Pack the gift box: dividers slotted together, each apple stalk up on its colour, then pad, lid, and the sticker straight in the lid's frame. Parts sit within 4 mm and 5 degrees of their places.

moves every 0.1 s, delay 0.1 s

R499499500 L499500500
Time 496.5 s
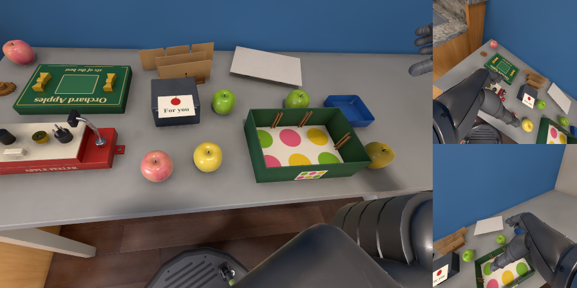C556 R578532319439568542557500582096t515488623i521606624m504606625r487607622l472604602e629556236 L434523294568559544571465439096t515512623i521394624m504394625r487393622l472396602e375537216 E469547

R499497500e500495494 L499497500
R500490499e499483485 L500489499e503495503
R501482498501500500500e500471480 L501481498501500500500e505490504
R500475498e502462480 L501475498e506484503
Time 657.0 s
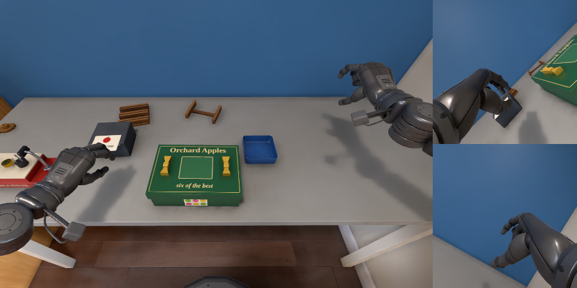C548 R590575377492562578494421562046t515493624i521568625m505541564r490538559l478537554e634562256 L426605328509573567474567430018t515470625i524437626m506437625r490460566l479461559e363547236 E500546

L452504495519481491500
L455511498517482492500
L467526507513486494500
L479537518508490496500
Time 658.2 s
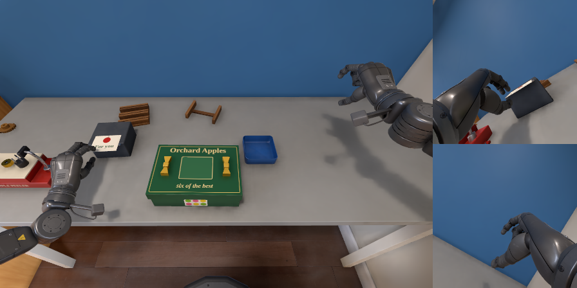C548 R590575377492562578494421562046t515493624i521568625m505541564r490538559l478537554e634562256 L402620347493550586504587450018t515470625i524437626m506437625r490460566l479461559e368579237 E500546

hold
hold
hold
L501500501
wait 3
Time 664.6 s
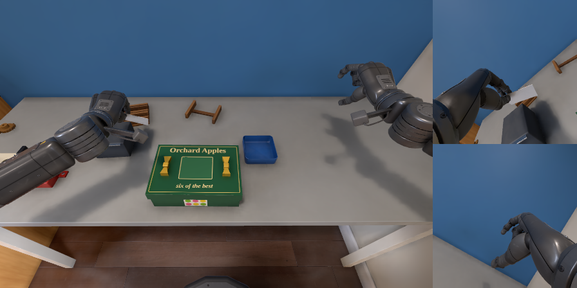C548 R590576377492562578494422562046t515493624i521568625m505541564r490538559l478537554e634562256 L434595367482579559494559419000t515459624i524448626m506447625r490457556l478458551e378580268 E500546

L553512479511504494500i499505498m500504498
L549510470511504494500
L545509463510503495500
L541507458509502495500i499504498e520529491
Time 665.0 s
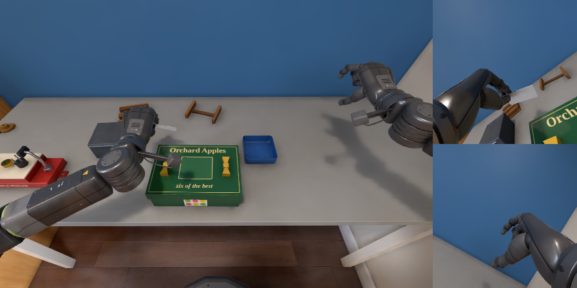C548 R590576377492562578494422562046t515493624i521568625m505541564r490538559l478537554e634562256 L455600359491570571496571430000t514459624i524449626m506447625r490457556l478458551e387594271 E500546

L538507455508502496500e519527490
L536506454508502496500e520527487
L533506455508502496500e521528485
L527504463506502497500e518523487
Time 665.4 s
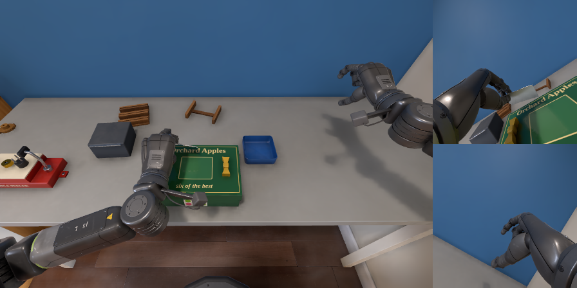C548 R590576377492562578494421562046t515493624i521568625m505541564r490538559l478537554e634562256 L471603341497562579498579438000t515459624i524448625m506446625r490457556l478458551e396606267 E500546

L520504472504502498500e515517490
L511501485e508509494
L503500494501500499500e503503497
hold
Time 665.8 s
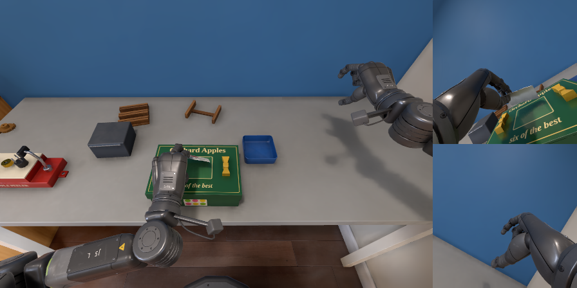C548 R590575377492562578494421562046t515493624i521568625m505541564r490538559l478537554e634562256 L479603331501557582499582443000t515459624i524448625m506446625r490457556l478458551e402613262 E500546

hold
L499500501
L499502501500501498500
L498506501500502494500t501492497i499504499
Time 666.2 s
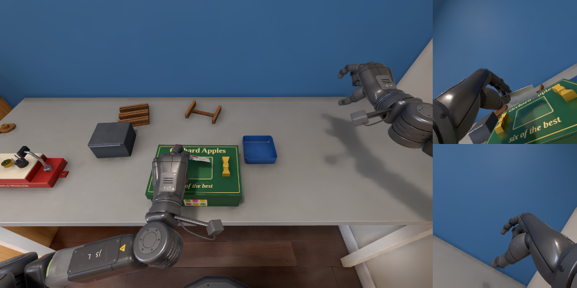C548 R590576377492562578494421562046t515493624i521568625m505541564r490538559l478537554e634562256 L479604332501557582500582443000t515459624i524448625m506446625r490457556l478458551e402614262 E500546

L497512501498502491500
L497517500495501493500
L498519499490500496500
L499516498486500498500
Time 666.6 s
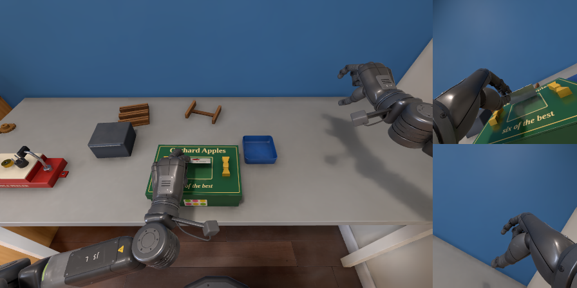C548 R590576377492562578494421562046t515493624i521568625m505541564r490538559l478537554e634562256 L478609332508561579506579439000t515459624i524448626m506447624r490457556l478458551e400613259 E500546

L499511498485500499500e501498507
L499508499486500500500
L499504499491500501500
L499502499
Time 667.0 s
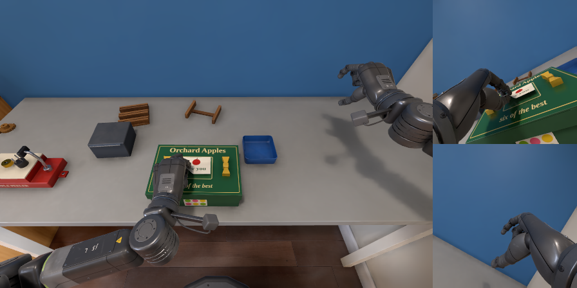C548 R590576377492562578494421562046t515493624i521568625m505541564r490538559l478537554e634562256 L478615331508575566507566425000t515459624i524448626m506447624r490457556l478458551e400613261 E500546

L499500499499501500500
hold
hold
hold
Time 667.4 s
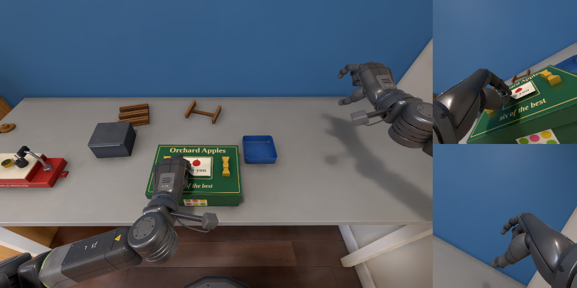C548 R590576377492562578494421562046t515493624i521568625m505541564r490538559l478537554e634562256 L478615330509576564506564424000t515459624i524448626m506447624r490457556l478458551e400613261 E500546

hold
hold
L498499501
hold
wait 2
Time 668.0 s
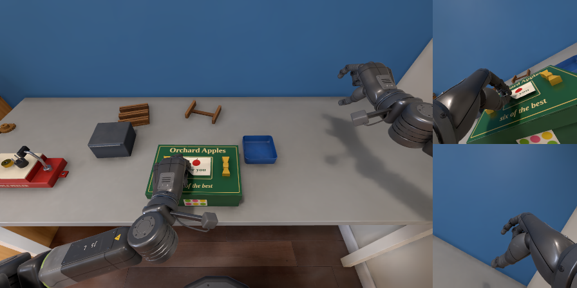C548 R590576377492562578494421562046t515493624i521568625m505541564r490538559l478537554e634562256 L478615331509576565506564424000t515459624i524448626m506447624r490457556l478458551e400613261 E500546

L499500500497499500500
L499499501494500500500
L499498502492500500500
L499498502491500500500
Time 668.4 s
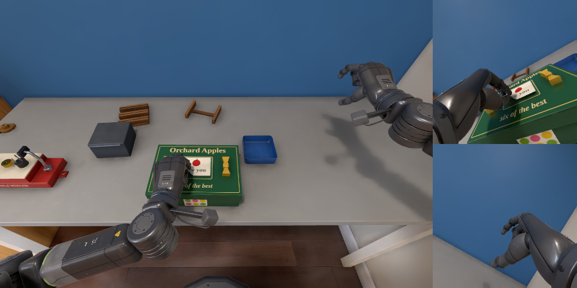C548 R590576377492562578494421562046t515493624i521568625m505541564r490538559l478537554e634562256 L478615331509579561506560420000t515459624i524448626m506447624r490457556l478458551e401613262 E500546

L500499501491500500500
L500498500493501500500
hold
hold
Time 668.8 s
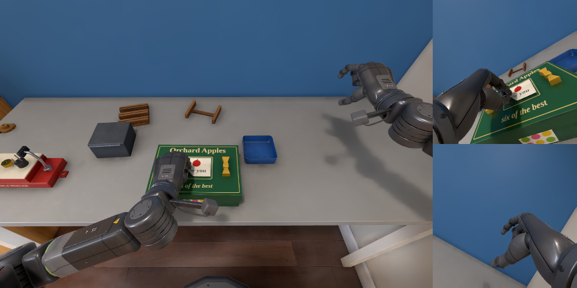C548 R590576377492562578494421562046t515493624i521568625m505541564r490538559l478537554e634562256 L479615331509585552506551414000t515459624i524448626m506447624r490457556l478458551e402612266 E500546

hold
L499500502496499500500
L499501503492499500500
L499500504490499500500
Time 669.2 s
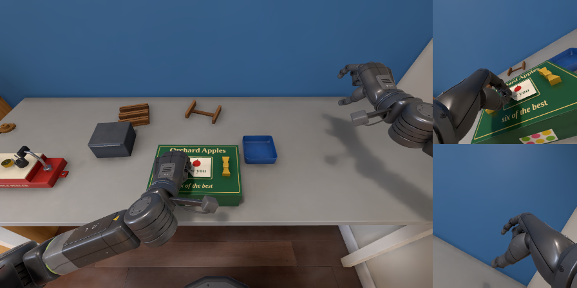C548 R590575377492562578494421562046t515493624i521568625m505541564r490538559l478537554e634562256 L479615331509587548506548413000t515459624i524448626m506447624r490457556l478458551e403612267 E500546

L498500503491500500500
L499500501494500500500
hold
L499499500
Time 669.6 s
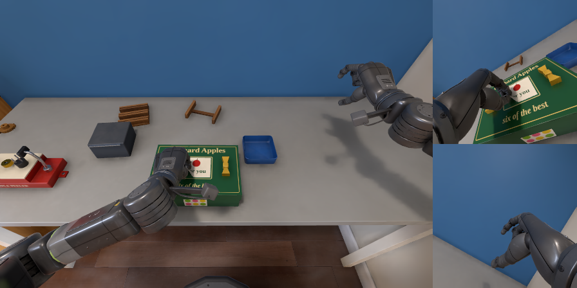C548 R590576377492562578494421562046t515493624i521568625m505541564r490538559l478537554e634562256 L478615332508592539507538408000t515459624i524448626m506447624r490457556l478458551e405611270 E500546

Lt502492497
hold
hold
L499499504493500501500t501496499i499502499m500502499e503494512
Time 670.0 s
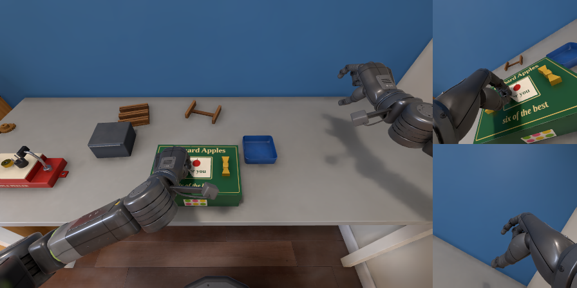C548 R590576377492562578494421562046t515493624i521568625m505541564r490538559l478537554e634562256 L478615332508592539507538408000t515459624i524448626m506447624r490457556l478458551e405611270 E500546

L499498507485501502500t499500500i500499500m500500501
L499498509481501503500t500501500m500499500
L500499508480501503500t500502500i500498500m500498500
L500500507481501503500t500503500i500498500m500497499
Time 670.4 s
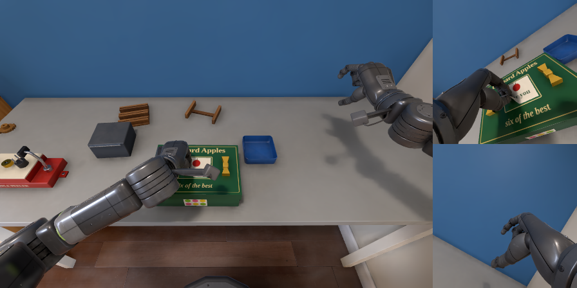C548 R590576377492562578494421562046t515493624i521568625m505541564r490538559l478537554e634562256 L478615334506598520505520402000t515460624i524447626m507446625r490457556l478458551e408609277 E500546

L499501506481501503500t500504500i500497500m500497500
L499502505481501503500t500511500i500489500m500491500r500502503l500501501
L500503504482501503500t499515501i500489500m500491501r500503504l501502505
L500503502488501502500t499516501r500502506l500501504
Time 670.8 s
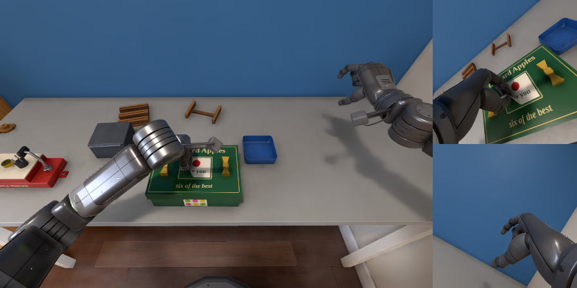C548 R590576377492562578494422562046t515493624i521568625m505541564r490538559l478537554e634562256 L478616335502600493503493400009t516463623i524440626m507439625r490458558l478459552e414605285 E500546

L499503500t499514501r500500504l500501503
Lt500509500r500500503l500500502
Li500498500r500500502
L499502498t501501500i500499500m500499500r500500504l501501504
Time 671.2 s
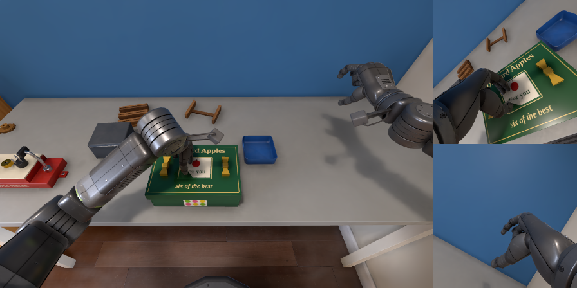C548 R590576377492562578494422562046t515493624i521568625m505541564r490538559l478537554e634562256 L478616336500599486503486401026t514477624i524437625m507436625r490460563l478460556e417604287 E500546

Lt501492500i500502500m500501500r500500502l501500502
Lt501487498i499504499m500504499r500499498l501500499
Lt501486498r500500497
L499501500r500500497
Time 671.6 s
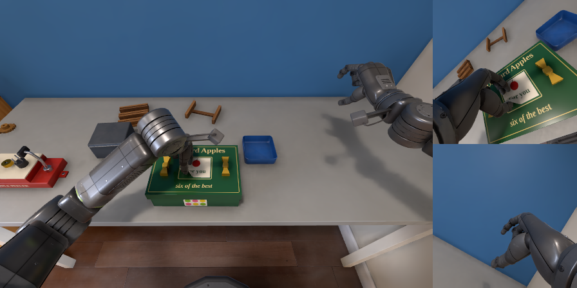C548 R590576377492562578494421562046t515493624i521568625m505541564r490538559l478537554e634562256 L478616335500599486502486401017t515471623i523439624m507438624r490459564l479461557e417604288 E500546

Lt501496500i500501500r500500497l501499498
L499499500t500508503i501495502m500495502r500500502l500500502
Lt500511504i501494502r500500504l500501503
Lt499512503i501493501m500496501
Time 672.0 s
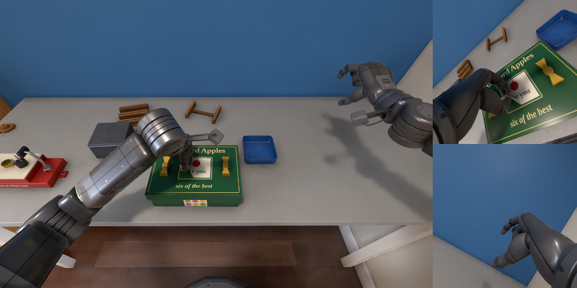C548 R590576377492562578494422562046t515493624i521568625m505541564r490538559l478537554e634562256 L478616335500599486503486401013t516466623i523438625m507437625r490459563l479460557e417604287 E500546

Lt499509502i500497500l500500502
Lt500505501i500499500
L499499500t500504500
Lt499509500
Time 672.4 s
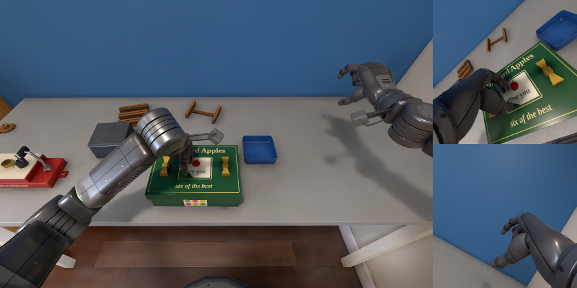C548 R590576377492562578494422562046t515493624i521568625m505541564r490538559l478537554e634562256 L478616335500599486503486401026t515477626i524435625m507435625r490459566l479461560e417604288 E500546

Lt499509500l500500499
Lt499509500i500499500
Lt499509499
Lt499509499
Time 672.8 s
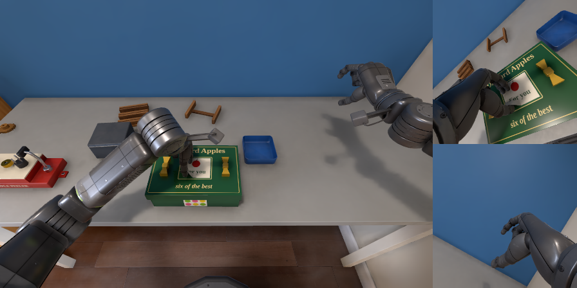C548 R590576377492562578494422562046t515493624i521568625m505541564r490538559l478537554e634562256 L478616335500599486503486401035t514485626i524435625m507435625r490459566l478461559e417604288 E500546

Lt498509499
Lt499508499
Lt499506499
hold
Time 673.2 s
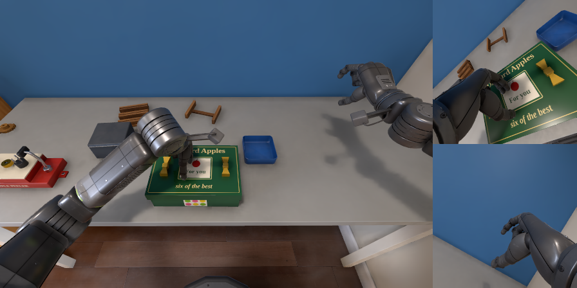C548 R590576377492562578494421562046t515493624i521568625m505541564r490538559l478537554e634562256 L478616335500599486503486401045t512495624i524435625m507435625r490459566l478461559e417604288 E500546

hold
Lt500502500
Lt500501500
L499499498
hold
Lt500499500
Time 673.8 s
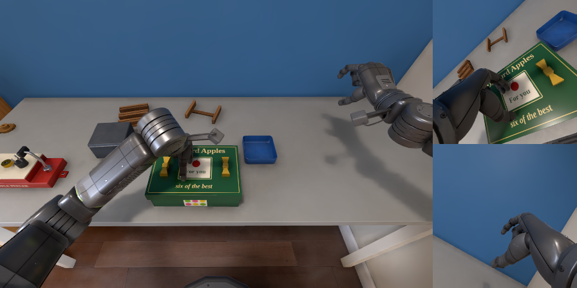C548 R590576377492562578494422562046t515493624i521568625m505541564r490538559l478537554e634562256 L478616335500599486503486401048t512498624i524435625m507435625r490459566l478461559e417604288 E500546

hold
Lt500499500
Lt500499500
L499498500501500500500t503493500i500499500m500499500l501500501
L499492500504500500500t503488500
L499487501508501500500t503485500
L498489504514501500500t501485500
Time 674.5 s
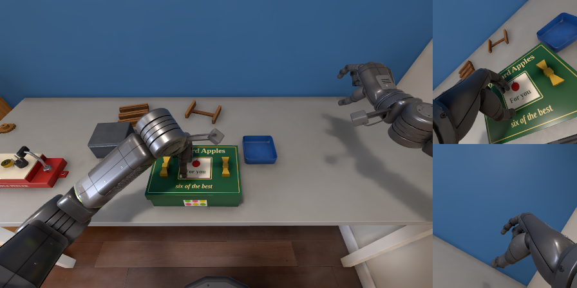C548 R590576377492562578494422562046t515493624i521568625m505541564r490538559l478537554e634562256 L478615335500599488503488401042t514492624i524434625m507434625r490459566l479461559e417604288 E500546

L497494506520501500500t500486500
L496498506524501500500t500497500i500501500m500501500
L497498506525501500500t500500501i500499500m500499500
L497497507525501500500t500497500
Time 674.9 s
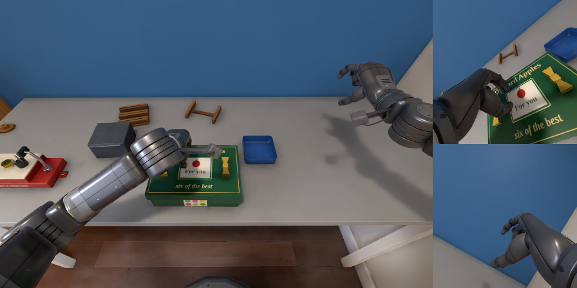C548 R590576377492562578494422562046t515493624i521568625m505541564r490538559l478537554e634562256 L477612339500599513501513401027t515476624i524434625m507434625r490459566l479461560e412605284 E500546

L499498506524501500500t500496500i500501500m500501500
L505501504520501500500t500498499i500499500m499500500
L511503502517500500500t500498500i500499500e501508491
L515505502514500500500i500499500m500499500
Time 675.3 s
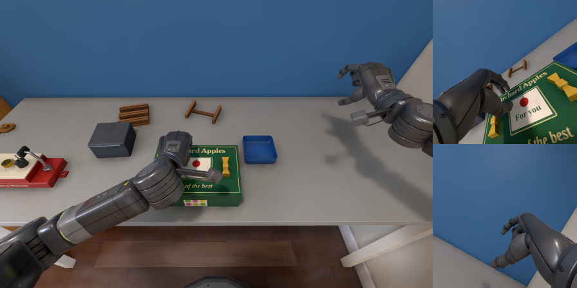C548 R590576377492562578494421562046t515493624i521568625m505541564r490538559l478537554e634562256 L479612343500589546500546411025t515475624i524434625m506434625r490459566l479461560e407608277 E500546

L515506501510500499500
L509507500506500499500i500501500
L503506499
hold
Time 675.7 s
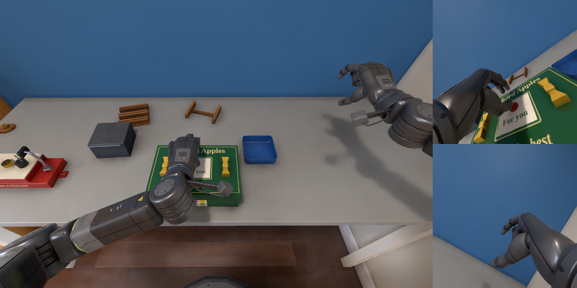C548 R590576377492562578494422562046t515493624i521568625m505541564r490538559l478537554e634562256 L484614344500582557500557418024t515473624i524433625m506433625r490459566l479461560e410611275 E500546

hold
L499501501
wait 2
L499498500t500503500
L501496500
L513495500t500503501
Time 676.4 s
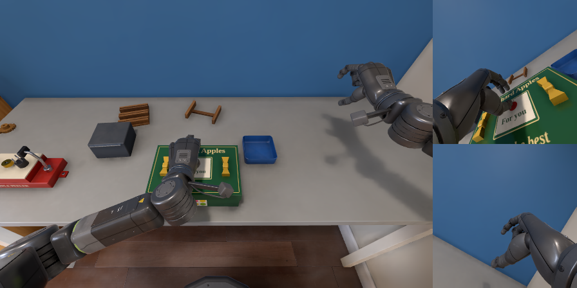C548 R590576377492562578494421562046t515493624i521568625m505541564r490538559l478537554e634562256 L484614344500582557500557418023t515471624i524434625m506433625r490459566l479461560e410611275 E500546

L524497500t500500501
L520501500t500499500
L508503500
L499503499
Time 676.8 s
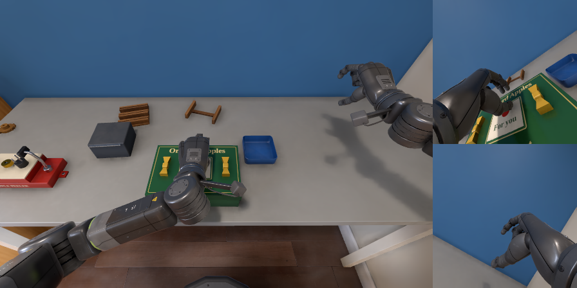C548 R590576377492562578494421562046t515493624i521568625m505541564r490538559l478537554e634562256 L491614344500582557500557418025t515473625i524434625m506433625r490459566l479461560e417613277 E500546

L498501499
L498498499
L499496498e500497504
L500495489
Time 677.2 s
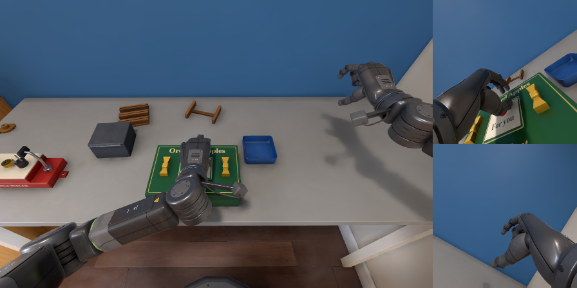C548 R590576377492562578494421562046t515493624i521568625m505541564r490538559l478537554e634562256 L491614344500582557500557418023t515471624i524434625m506433625r490459566l479461560e417614277 E500546

L499497480
L499501483
L499504492
hold
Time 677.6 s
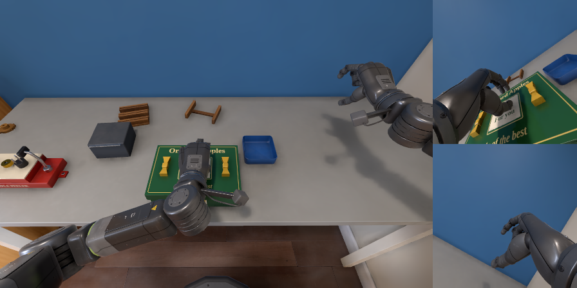C548 R590576377492562578494421562046t515493624i521568625m505541564r490538559l478537554e634562256 L491614338500582557500557418024t515472624i524434625m506433625r490459566l479461560e417614275 E500546

hold
L499498500
L496496500
L485496500
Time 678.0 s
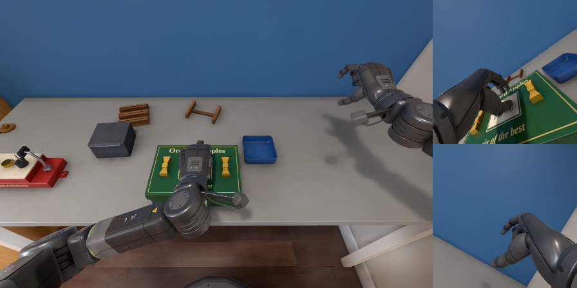C548 R590576377492562578494421562046t515493624i521568625m505541564r490538559l478537554e634562256 L491614338500582557500557418023t515472624i524434625m506433625r490459566l479461560e417615275 E500546

L474498500
L478501499e478493494
L490503499
L499503500
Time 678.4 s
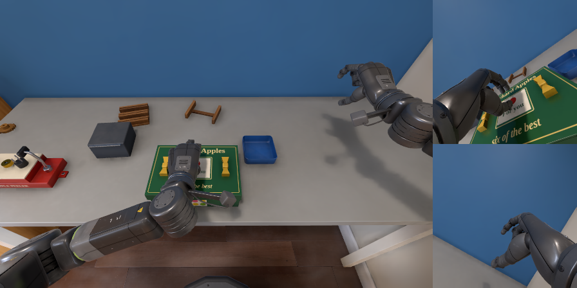C548 R590576377492562578494421562046t515493624i521568625m505541564r490538559l478537554e634562256 L485614338500582557500557418024t515472624i524434625m506433625r490459566l479461560e410613273 E500546

L500501500
L499498500
L496496500
L484496500
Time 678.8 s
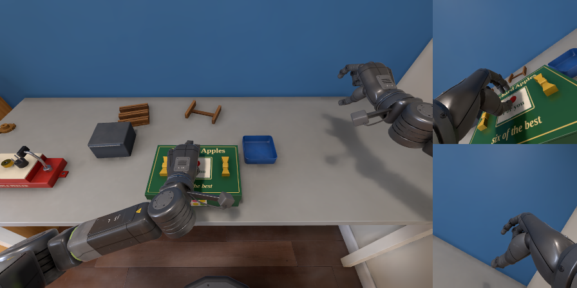C548 R590576377492562578494421562046t515493624i521568625m505541564r490538559l478537554e634562256 L484614338500582557500557418023t515472624i524434625m506433625r490459566l479461560e409612273 E500546

L473498500
L478501500
L490503500
hold
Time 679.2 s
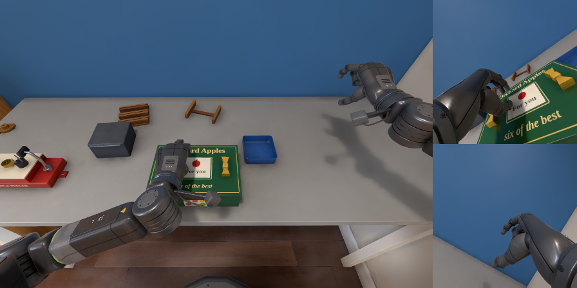C548 R590576377492562578494421562046t515493624i521568625m505541564r490538559l478537554e634562256 L477614338500582557500557418024t515472624i524434625m506433625r490459566l479461560e403610270 E500546

hold
L500498500
L499496498
L498496488
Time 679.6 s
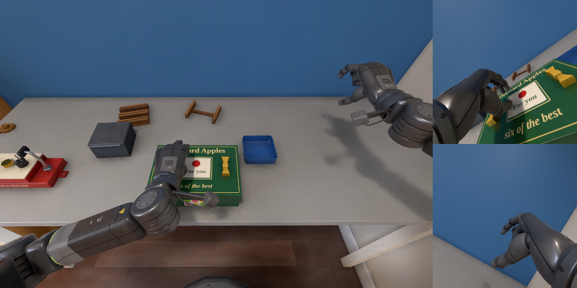C548 R590576377492562578494421562046t515493624i521568625m505541564r490538559l478537554e634562256 L476614338500582557500557418023t514472624i524434625m506433625r490459566l479461560e402610269 E500546

L498498479e496501493
L498502482
L499503493
L499503499
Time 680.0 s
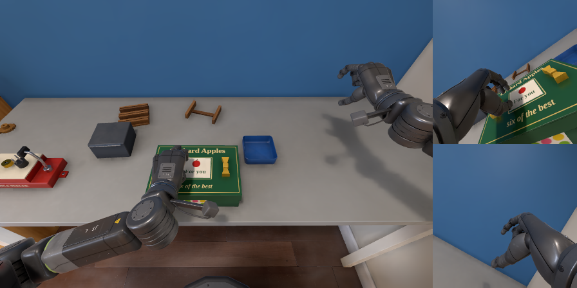C548 R590576377492562578494421562046t515493624i521568625m505541564r490538559l478537554e634562256 L476614332500582557500557418024t515472624i524434625m506433625r490459566l479461560e401610267 E500546

hold
L499498500
L501496500
L514496500
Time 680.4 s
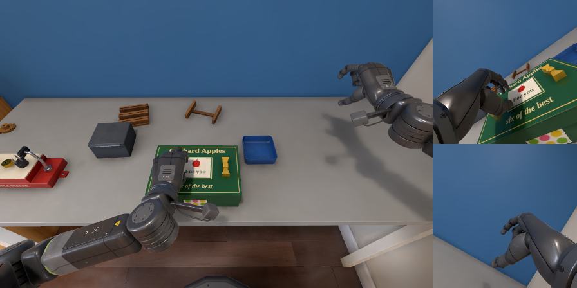C548 R590576377492562578494421562046t515493624i521568625m505541564r490538559l478537554e634562256 L476614332500582557500557418023t515472624i524434625m506433625r490459566l479461560e401611267 E500546

L525498500
L522501500
L509503500
hold
